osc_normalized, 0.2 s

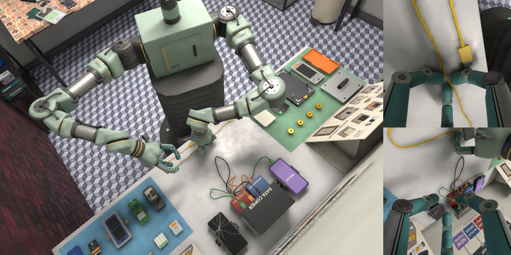R 484 -171 963, 25 60 -76, 30 70 65, 33, tips 0 -24 147, 21 12 147, -21 12 147. L 378 -34 799, 0 -1 -100, -84 -54 0, 12, tips 0 14 132, 12 -7 132, -12 -7 132. Base. Camera 871 -105 1873, -49 4 -87, 30 95 -12

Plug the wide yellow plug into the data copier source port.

[0.000, 0.000, 0.000, 0.000, 0.000, 0.000, 0.54, 0.000, 0.000, 0.000, 0.000, 0.000, 0.000, 0.000, 0.000, 0.000, 0.000, 0.000, 0.000, 0.000, 0.000, 0.000, 0.95, 0.000, -0.034, -0.003, -0.031, 0.013, -0.003, 0.027, 0.013, -0.002, 0.000, 0.000, 0.000]
